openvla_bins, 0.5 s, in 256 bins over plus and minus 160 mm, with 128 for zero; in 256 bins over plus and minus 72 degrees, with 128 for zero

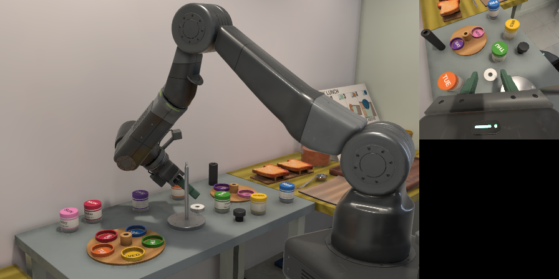R -52 138 1309, 64 62 44, 39 23 -89, 52. Camera 1309, 1 -97 -24

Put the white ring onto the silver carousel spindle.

136 149 136 128 128 128 120
